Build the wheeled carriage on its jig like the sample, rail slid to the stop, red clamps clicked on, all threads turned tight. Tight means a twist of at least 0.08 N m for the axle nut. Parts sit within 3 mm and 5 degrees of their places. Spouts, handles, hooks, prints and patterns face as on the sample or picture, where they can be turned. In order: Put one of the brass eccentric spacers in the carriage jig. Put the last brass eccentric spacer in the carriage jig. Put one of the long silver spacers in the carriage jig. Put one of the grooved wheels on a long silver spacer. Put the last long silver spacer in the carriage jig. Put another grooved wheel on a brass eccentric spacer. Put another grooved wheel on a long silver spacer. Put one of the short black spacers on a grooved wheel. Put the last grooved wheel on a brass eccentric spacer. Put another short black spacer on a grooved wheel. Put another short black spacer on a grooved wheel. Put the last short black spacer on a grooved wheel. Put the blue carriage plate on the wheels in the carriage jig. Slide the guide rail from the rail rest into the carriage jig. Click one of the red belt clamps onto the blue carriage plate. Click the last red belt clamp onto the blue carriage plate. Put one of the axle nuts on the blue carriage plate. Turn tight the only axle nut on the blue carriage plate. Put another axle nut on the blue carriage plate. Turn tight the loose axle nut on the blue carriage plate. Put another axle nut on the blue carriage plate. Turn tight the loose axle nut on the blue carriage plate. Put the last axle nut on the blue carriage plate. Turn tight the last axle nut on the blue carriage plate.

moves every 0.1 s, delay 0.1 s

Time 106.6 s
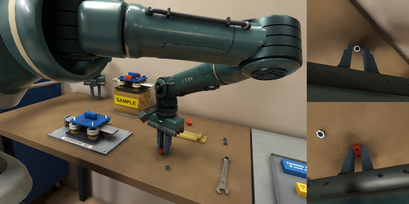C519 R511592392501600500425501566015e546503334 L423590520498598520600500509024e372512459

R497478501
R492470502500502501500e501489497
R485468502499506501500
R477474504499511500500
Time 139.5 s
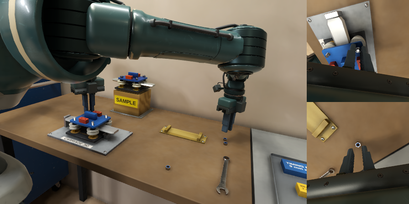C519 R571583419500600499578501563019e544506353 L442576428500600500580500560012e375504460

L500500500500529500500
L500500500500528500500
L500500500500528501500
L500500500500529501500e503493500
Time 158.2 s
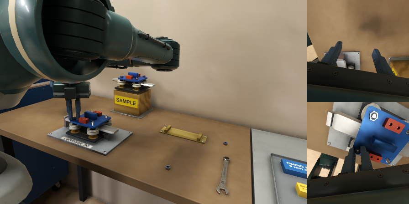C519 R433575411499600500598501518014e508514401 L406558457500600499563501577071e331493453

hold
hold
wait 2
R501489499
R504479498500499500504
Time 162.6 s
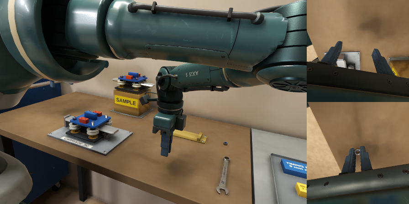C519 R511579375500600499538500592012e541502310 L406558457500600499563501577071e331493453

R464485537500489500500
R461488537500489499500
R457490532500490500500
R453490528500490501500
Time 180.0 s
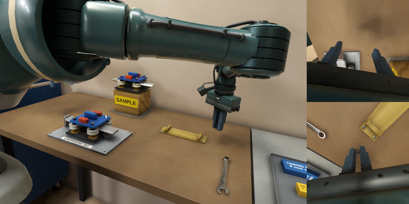C519 R557577412500600499451501587012e545505341 L406558457500600499563501577071e331493453

R445493502500503501500
R444494503500502501500e500495506
R444495502500502501500
R444495502499503500500
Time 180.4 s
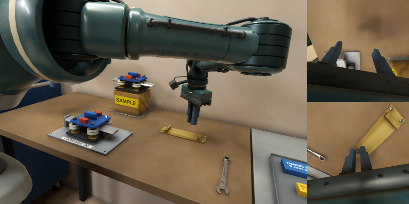C519 R534574414500600500454500589012e546504340 L406558457500600499563501577071e331493453

R445495502499503500500
R445494502500503501500
R445494502500503501500
R445494502500503500500
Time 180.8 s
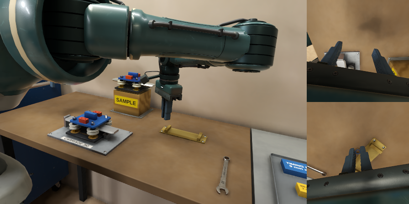C519 R510572416500600499458500591012e545504348 L406558457500600499563501577071e331493453

R445494503500503500500
R444494503500503501500
R444495502500503501500e483499539
R445494502500503500500
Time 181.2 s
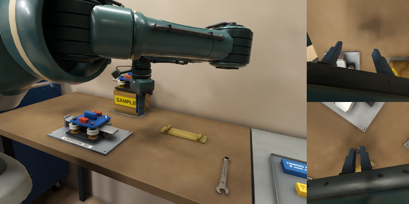C519 R487569418500600499462500593012e541505363 L406558457500600499563501577071e331493453

R446494502500503500500
R450497502
R457501501500502501500
R472508501
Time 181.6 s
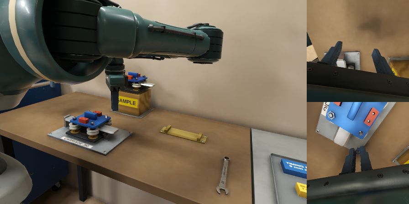C519 R464567419500600499465501594012e531505381 L406558457500600499563501577071e331493453

R486513501
R495511501
R499504500500500500500
hold
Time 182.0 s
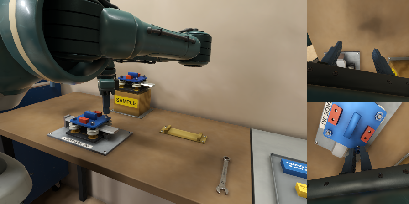C519 R459571420499600499466500594012e526508387 L406558457500600499564501577071e331493453

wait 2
R500502501
R501503501
R501505500
R501505500
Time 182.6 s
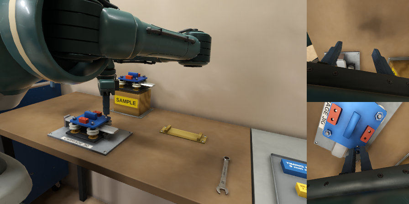C519 R459572420499600499466500594012e526508387 L406558457500600499563501577071e331493453

R500505500
R500505500
R500504500
hold
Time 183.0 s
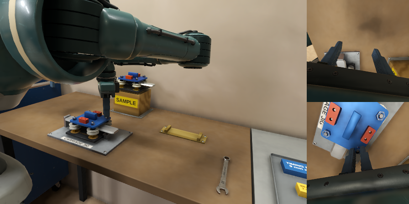C519 R459574420499600499467500594012e526509386 L405558457500600499563501577071e330493453

hold
R500502500500521500500
R500502500500542499500
R500502500500552500500
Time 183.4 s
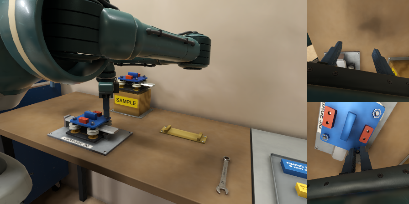C519 R459574420499600499486501599012e526510386 L406558457500600499563501577071e331493453

R500502500500549500510
R500502500500532500506
hold
hold
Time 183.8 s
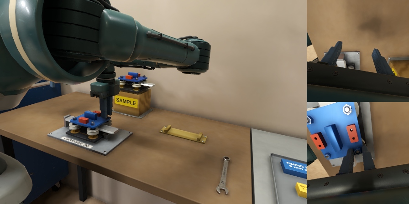C519 R459575420499600499541501591018e526513386 L406558457500600499563501577071e331493453

R499500500
R493501499e494497506
R490503498
R501502495
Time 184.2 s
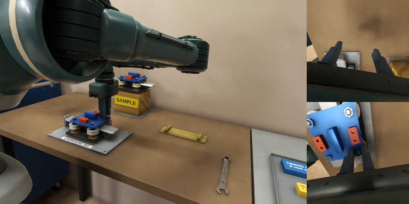C519 R457575420500600499541501591019e525513387 L406558457500600499563501577071e331493453

R514501491
R516501496
R509500504
R494500511
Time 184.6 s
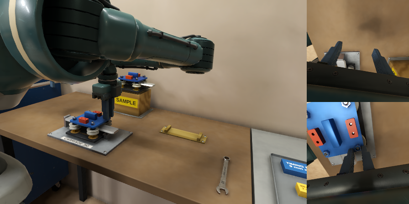C519 R461575418499600499541501591018e528512384 L406558457500600499564501577071e331493453

R481500510
R482499504
R492499495
R507500489
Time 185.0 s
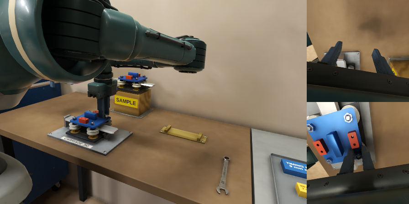C519 R456575421499600499541501591018e524513388 L405558457500600499563501577071e331493453

R518501489
R517501495
R509500504
R494500511
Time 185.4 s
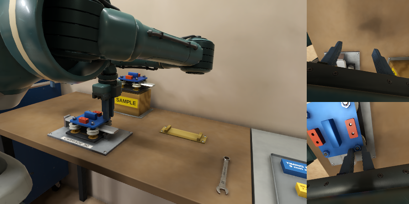C519 R461575419499600500541501591018e528512384 L406558457500600499564501577071e331493453

R482500510
R483499504
R492499496
R507500489
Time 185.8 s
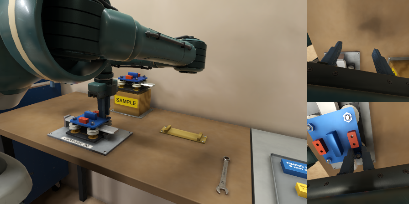C519 R456575421499600499541501591018e524513388 L405558457500600499563501577071e331493453

R518501490
R517501496
R508500505
R493500511
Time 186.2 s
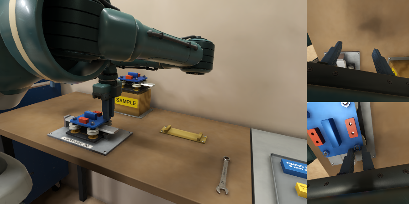C519 R462575419499600499541501591018e528513384 L406558457500600499564501577071e331493453

R481500510
R483500504
R492500495
R507500489
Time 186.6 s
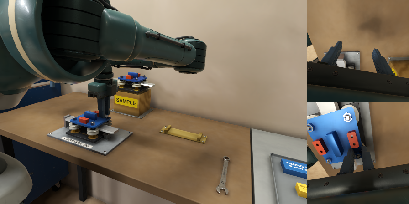C519 R456575421499600499541501591018e524513388 L405558457500600499563501577071e331493453

R518500489
R517500495
R508500505
R493500511
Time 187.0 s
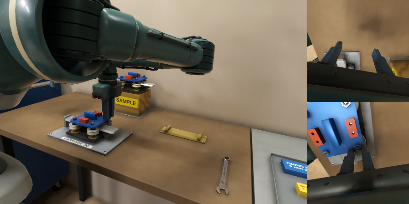C519 R462575418499600499541501591018e528513384 L406558457500600499564501577071e331493453

R481500510
R483500504
R492500495
R507500489e508495493
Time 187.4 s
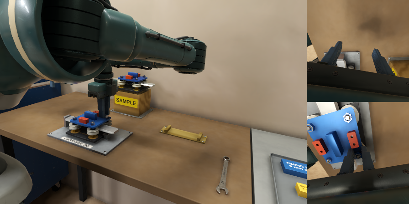C519 R456575421499600499541501591018e524513388 L405558457500600499563501577071e331493453

R518500489e514494486
R517500495
R508500505
R493500511
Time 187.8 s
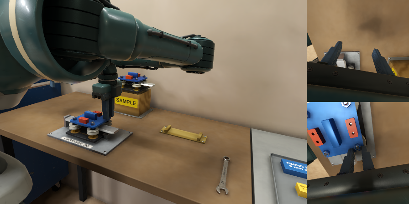C519 R461575418499600499541501591018e528512384 L406558457500600499564501577071e331493453

R482500510
R483500504
R492500496
R507500489
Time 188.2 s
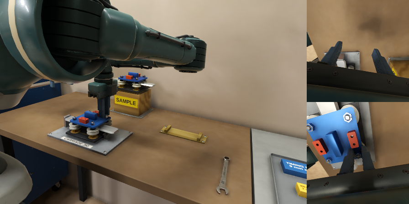C519 R456575421499600499541501591018e524512388 L405558457500600499563501577071e331493453

R518500489
R517500495
R508500505
R493500511
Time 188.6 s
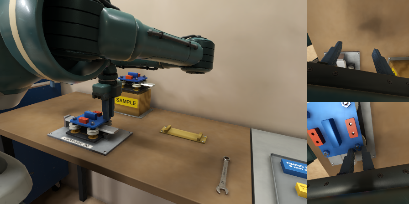C519 R461575418499600499541501591018e528512384 L406558457500600499564501577071e331493453

R481500510
R483500504
R492500495
R507500489
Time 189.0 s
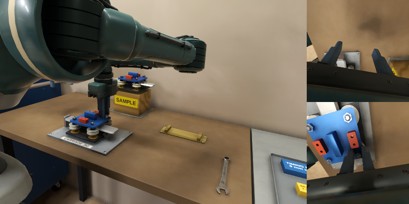C519 R456575421500600499541501591018e524513388 L405558457500600499563501577071e331493453

R518500489
R517500495
R508500504
R493500511
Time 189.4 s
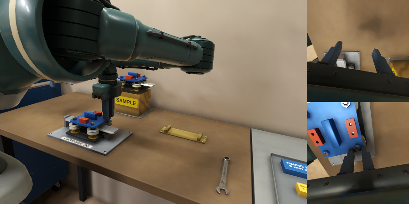C519 R461575419499600500541501591018e528512384 L406558457500600499564501577071e331493453

R482500510
R483500504
R492500495
R507500489
